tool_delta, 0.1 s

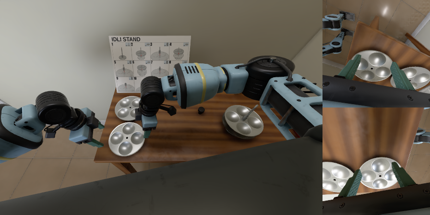R -69 478 252, -20 98 -5, 21 0 -98, 71. L -247 478 214, 20 98 5, -22 0 98, 70. Base. Camera 564, 0 80 60, 100 0 0

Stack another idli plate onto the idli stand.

R501499502 L500500502 B500500500
